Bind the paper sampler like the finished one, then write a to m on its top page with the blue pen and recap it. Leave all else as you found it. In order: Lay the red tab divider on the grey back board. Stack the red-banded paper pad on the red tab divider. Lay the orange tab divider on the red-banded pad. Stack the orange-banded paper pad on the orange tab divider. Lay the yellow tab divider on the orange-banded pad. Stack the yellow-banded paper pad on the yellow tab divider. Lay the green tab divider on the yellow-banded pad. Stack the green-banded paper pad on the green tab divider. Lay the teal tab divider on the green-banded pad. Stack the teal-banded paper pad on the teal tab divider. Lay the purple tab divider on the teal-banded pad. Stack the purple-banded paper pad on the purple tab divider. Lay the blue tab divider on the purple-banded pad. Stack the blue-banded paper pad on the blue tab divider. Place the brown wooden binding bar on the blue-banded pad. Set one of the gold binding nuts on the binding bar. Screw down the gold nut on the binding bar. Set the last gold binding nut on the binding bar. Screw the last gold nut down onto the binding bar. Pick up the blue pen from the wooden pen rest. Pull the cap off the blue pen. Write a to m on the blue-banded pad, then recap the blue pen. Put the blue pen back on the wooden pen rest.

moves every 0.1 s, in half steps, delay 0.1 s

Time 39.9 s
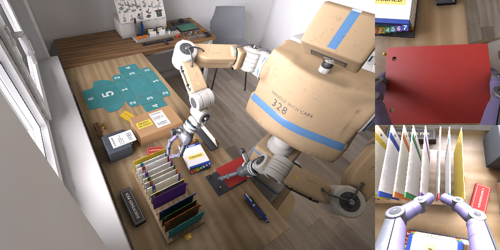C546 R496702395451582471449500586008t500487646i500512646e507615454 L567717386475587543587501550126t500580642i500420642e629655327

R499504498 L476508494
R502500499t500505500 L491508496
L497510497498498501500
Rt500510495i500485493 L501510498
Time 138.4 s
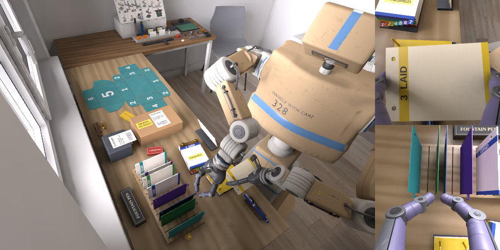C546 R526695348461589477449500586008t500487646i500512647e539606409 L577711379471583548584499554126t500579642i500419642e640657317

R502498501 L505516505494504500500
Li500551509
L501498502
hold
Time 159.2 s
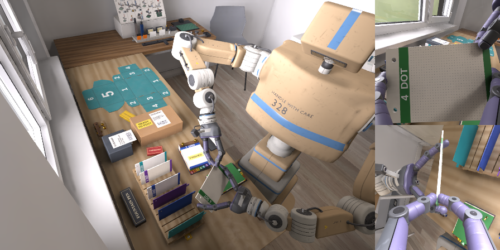C546 R538670364521570432442565549000t500492646i500506646e507610464 L535684349419521555551478583126t500582641i500419642e647666320

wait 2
Lt500485506i500525508
Lt500473509i500543510
Lt500468509i500552508
hold
Lt500469508i500552508
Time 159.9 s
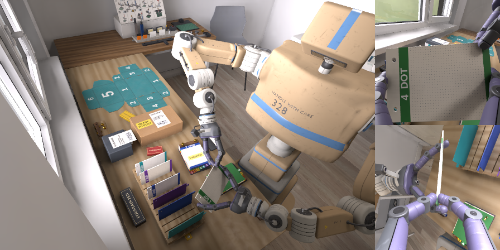C546 R538670364521570432442565549000t500492646i500506646e507610464 L535684349419521555551479583126t500580642i500420642e647666320

hold
Rt500510495i500486493
Rt500503499i500495498
Rt500499500i500501500
Rt500497500i500503500
Rt500495500i500505500
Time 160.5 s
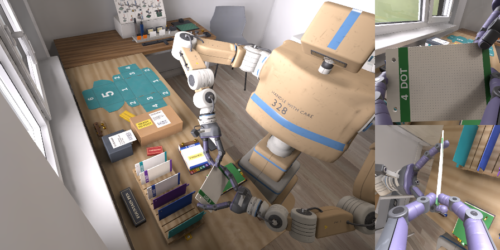C546 R538670364521570432442565549000t500491646i500507646e507610464 L535684349419521555551479583126t500580642i500420642e647666320

Rt500493500i500508500
Rt500495500i500506500
Rt500498500
hold
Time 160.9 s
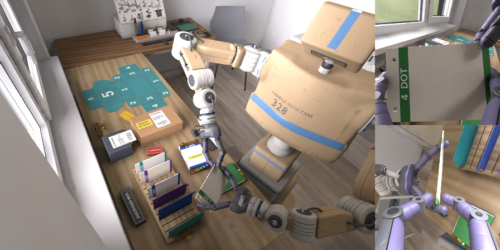C546 R538670364521570432442565549014t500484646i500514646e507610464 L535684349419521555551479583126t500580642i500420642e647666320

hold
R502496501
R500488508
R495478520 L505498503
R476464532 L516508514492506494500
R459456538 L533520528482514486500
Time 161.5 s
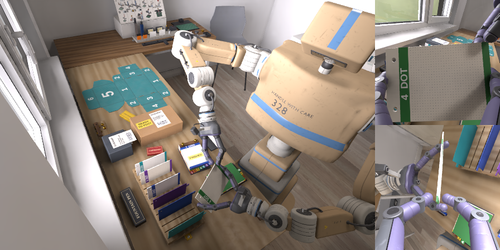C546 R537668366521570432442565549014t500485646i500515646e507609467 L535684350419521555551479583126t500580642i500420642e647666320

R456460535 L550532546469524479500
R461470525 L566544558461530473500e489464476
R478484512 L575548562457532473500
R495492504500500500500 L584550562455532473500
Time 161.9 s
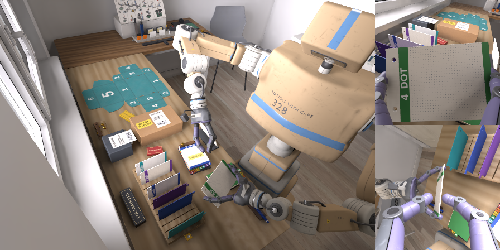C546 R528660373521570431442565548014t500485646i500515646e508607477 L545692359433544560561487578126t500580642i500420642e647662316

L587550559458532474500
L589548558458532476500
L589546558457532479500
L585546553460530482500
